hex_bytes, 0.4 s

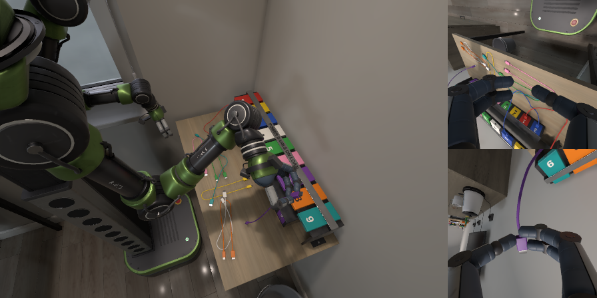R 180 503 210, 71 58 -41, 41 13 90, 7, tips 0 -16 129, 12 3 131, -12 13 130. L -241 769 617, 40 82 -42, -27 54 80, 25, tips 0 22 130, 12 -20 130, -12 -21 131. Base. Camera 910, 1 82 58, 100 -1 0

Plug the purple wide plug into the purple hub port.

BF3939A6F736B775F9FFF800800800800800800800800800800800800800800800CCD800800800800800800800800800800800800
